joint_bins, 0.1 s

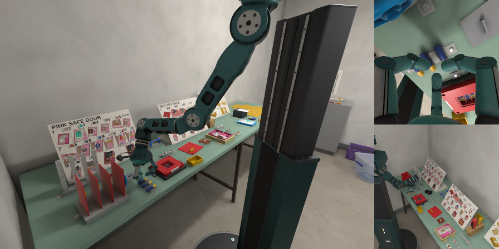R joints 33 22 59 39 -90 75, 449 -158 43, 0 1 -100, -36 -93 -1, 20, tips 0 -20 135, 15 9 135, -15 9 135. Torso joints 822. Base. Camera 362 534 559, -16 -92 -35, -99 17 1

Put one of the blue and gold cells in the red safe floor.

128 128 128 128 128 128 44 128 128 128 128 128 128 128 128 128 128 128 128 128
